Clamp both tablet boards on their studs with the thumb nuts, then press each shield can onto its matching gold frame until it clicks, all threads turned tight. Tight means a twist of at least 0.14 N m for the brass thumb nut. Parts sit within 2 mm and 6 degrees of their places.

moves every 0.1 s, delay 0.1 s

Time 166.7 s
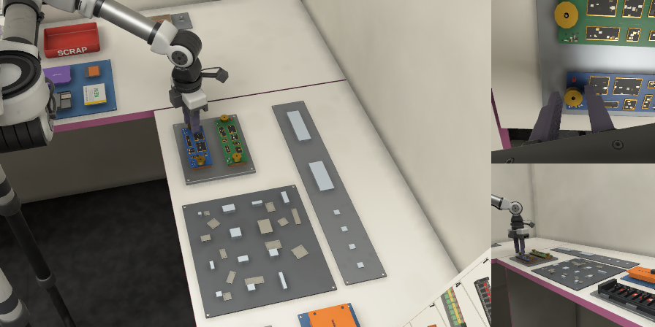C547 R461748513500600500565500424030e378653525

R500500500500443500500
R500500500500443501500
R500500500500442501500e502498500
R500500500500442500500
R500500500500442500500
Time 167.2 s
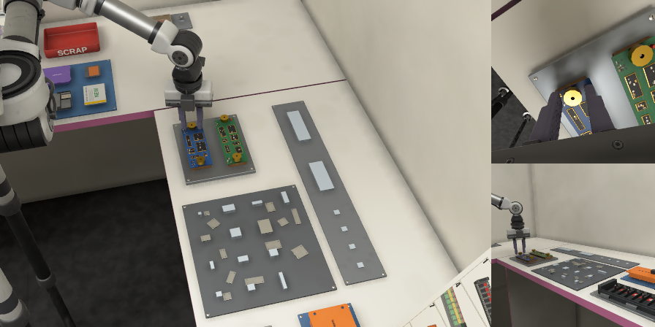C547 R461749513500600500600500508030e379651525

R500500500500442500500
R500500500500454500500
R500500500500477501500
hold
R500500500500500500500
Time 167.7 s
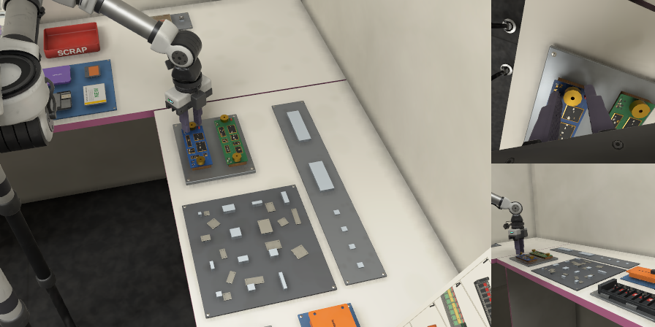C547 R461748513500600500569500572030e380649524

hold
hold
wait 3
R500501500
hold
hold
